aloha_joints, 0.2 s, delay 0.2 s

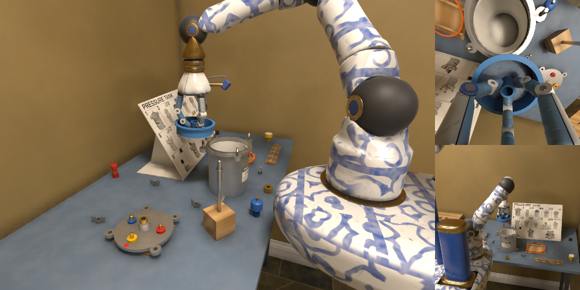R joints -115 -42 -109 104 -44 66 -60, 492 -114 231, 2 1 -100, 17 99 1, 19, tips 0 -17 146, 16 9 146, -15 9 145. Torso joints 582. Base. Camera 201 533 453, 30 -88 -38, -95 -32 0
[-2.005, -0.735, -1.902, 1.813, -0.760, 1.154, -1.045, 0.14, 0.000, -0.017, 0.146, 0.016, 0.009, 0.146, -0.015, 0.009, 0.145, 0.582, 0.000, 0.000, 0.000]

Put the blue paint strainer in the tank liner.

[-1.657, -0.649, -1.763, 2.037, -0.729, 1.087, -1.164, 0.03, 0.000, -0.002, 0.139, -0.005, -0.004, 0.134, 0.002, -0.001, 0.135, 0.582, 0.000, 0.000, 0.000]
